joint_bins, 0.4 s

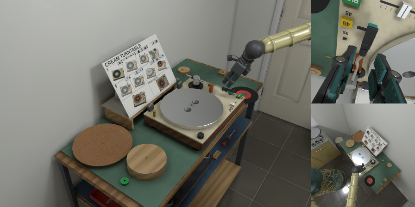R joints 121 61 53 116 78 61 58, 744 -332 207, 42 1 -91, 1 100 1, 32. Torso joints 718. Base. Camera 250 925 1042, 49 -63 -60, -79 -61 -1

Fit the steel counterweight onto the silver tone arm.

128 128 128 128 128 129 128 73 128 172 128 128
